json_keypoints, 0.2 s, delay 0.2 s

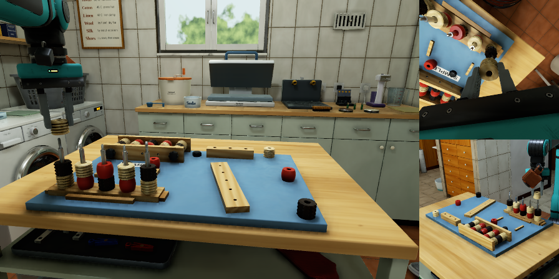R 507 141 1064, 0 -1 -100, -67 74 -1, 31. Camera -37 -218 1180, 96 6 -26, 6 -100 0
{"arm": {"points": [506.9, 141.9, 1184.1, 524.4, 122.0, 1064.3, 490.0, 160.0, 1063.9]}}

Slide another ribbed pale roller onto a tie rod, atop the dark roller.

{"arm": {"points": [505.8, 146.1, 1182.9, 519.6, 130.7, 1062.9, 491.8, 161.4, 1062.9]}}
